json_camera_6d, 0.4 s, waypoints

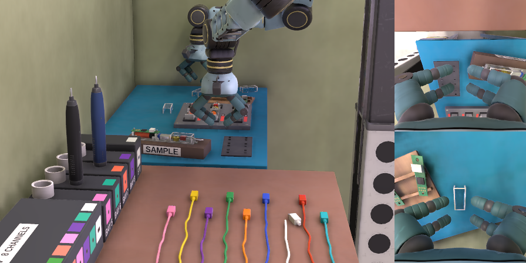R 5 -153 2130, 0 95 30, -86 -15 48, 31, tips 19 -24 108, 19 24 109, -19 24 109, -19 -24 109. L 52 -10 1544, 1 95 30, -99 -3 12, 20, tips 18 18 109, 19 -19 109, -19 -18 109, -19 18 109. Base. Camera 526, 0 -95 -30
{"right": {"position": [0.005, -0.153, 2.130], "rotation": [-0.505, 0.259, -0.823, -0.863, -0.152, 0.482], "gripper": 0.031, "thumb": [0.019, -0.024, 0.108], "index": [0.019, 0.024, 0.109], "middle": [-0.019, 0.024, 0.109], "ring": [-0.019, -0.024, 0.109]}, "left": {"position": [0.052, -0.010, 1.544], "rotation": [-0.120, 0.299, -0.947, -0.993, -0.031, 0.116], "gripper": 0.020, "thumb": [0.018, 0.018, 0.109], "index": [0.019, -0.019, 0.109], "middle": [-0.019, -0.018, 0.109], "ring": [-0.019, 0.018, 0.109]}, "base": [0.000, 0.000, 0.000]}

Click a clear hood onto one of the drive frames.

{"right": {"position": [0.006, -0.123, 2.139], "rotation": [-0.512, 0.259, -0.819, -0.859, -0.154, 0.488], "gripper": 0.031, "thumb": [0.019, -0.024, 0.108], "index": [0.019, 0.024, 0.109], "middle": [-0.019, 0.025, 0.109], "ring": [-0.019, -0.024, 0.109]}, "left": {"position": [0.052, -0.010, 1.544], "rotation": [-0.120, 0.299, -0.947, -0.993, -0.031, 0.116], "gripper": 0.020, "thumb": [0.019, 0.019, 0.109], "index": [0.019, -0.018, 0.109], "middle": [-0.019, -0.017, 0.109], "ring": [-0.019, 0.018, 0.109]}, "base": [0.000, 0.000, 0.000]}
